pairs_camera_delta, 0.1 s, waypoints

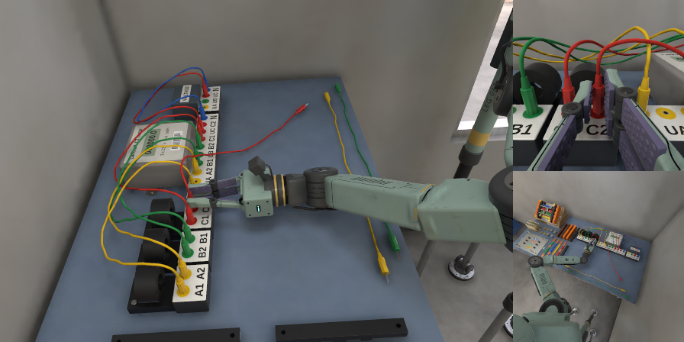R -117 53 759, -100 9 4, -3 -68 73, 12. Base. Camera 617, -6 -73 -68

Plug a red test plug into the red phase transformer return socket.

position x=+0 y=+16 z=+14 rotation rx=+0.1 ry=+0.4 rz=-0.4 grip=-12 | base forward=+0 left=+0 turn_left=+0.0
